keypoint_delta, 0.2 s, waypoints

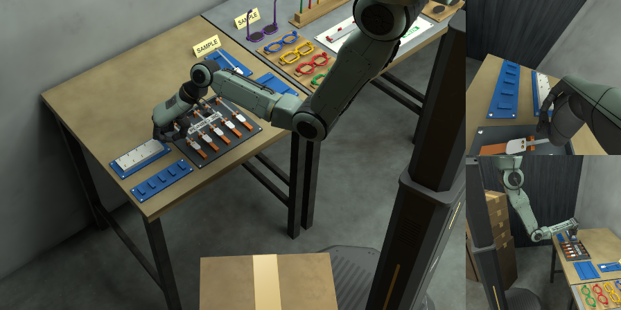R -243 1288 1195, -1 100 1, -99 0 -15, 0, tips 22 48 129, 26 63 130, 8 53 78, -13 50 69. Base. Camera 1324, -3 75 66, 100 5 0

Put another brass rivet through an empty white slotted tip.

R578502522501499499501500499t500502499i500498499m500500500r500500500 B500500500
